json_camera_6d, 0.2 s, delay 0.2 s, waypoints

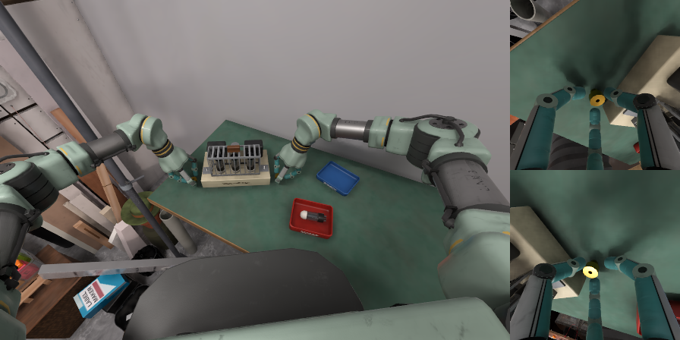R 97 20 744, -29 62 72, 52 74 -42, 33, tips 0 -25 147, 22 12 146, -22 12 147. L -236 31 728, 29 60 74, 43 -78 46, 33, tips 0 24 147, 21 -12 147, -21 -12 146. Base. Head -6 50. Camera 608, 0 -64 -77
{"right": {"position": [0.097, 0.020, 0.744], "rotation": [0.800, -0.253, 0.544, 0.522, 0.739, -0.425], "gripper": 0.033, "thumb": [0.000, -0.025, 0.147], "index": [0.022, 0.012, 0.146], "middle": [-0.022, 0.012, 0.147]}, "left": {"position": [-0.236, 0.031, 0.728], "rotation": [-0.854, -0.188, 0.484, 0.432, -0.775, 0.461], "gripper": 0.033, "thumb": [0.000, 0.024, 0.147], "index": [0.021, -0.012, 0.147], "middle": [-0.021, -0.012, 0.146]}, "base": [0.000, 0.000, 0.000], "head": [-0.108, 0.874]}

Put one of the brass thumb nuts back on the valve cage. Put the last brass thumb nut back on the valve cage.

{"right": {"position": [0.096, 0.023, 0.750], "rotation": [0.799, -0.250, 0.546, 0.522, 0.740, -0.424], "gripper": 0.034, "thumb": [0.000, -0.025, 0.147], "index": [0.022, 0.013, 0.147], "middle": [-0.022, 0.013, 0.147]}, "left": {"position": [-0.232, 0.033, 0.735], "rotation": [-0.855, -0.188, 0.483, 0.432, -0.774, 0.463], "gripper": 0.033, "thumb": [0.000, 0.025, 0.146], "index": [0.021, -0.012, 0.147], "middle": [-0.021, -0.013, 0.147]}, "base": [0.000, 0.000, 0.001], "head": [-0.108, 0.874]}
